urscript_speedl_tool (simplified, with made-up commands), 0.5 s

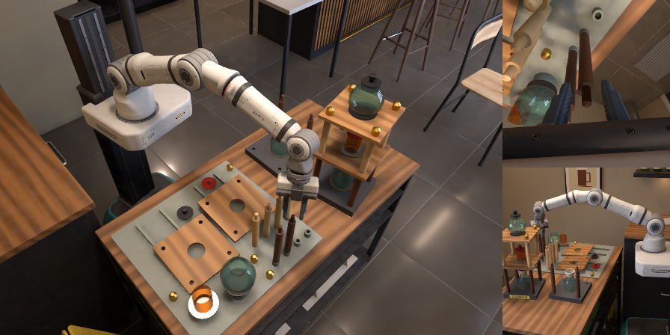R 135 870 623, -4 96 -29, 99 0 -13, 37. Camera 1082, 1 73 68, 100 -2 0

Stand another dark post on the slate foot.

speedl(in_tool([0.001, -0.001, 0.079, 0.00, 0.00, 0.00]), a=5)
rq_move(170)
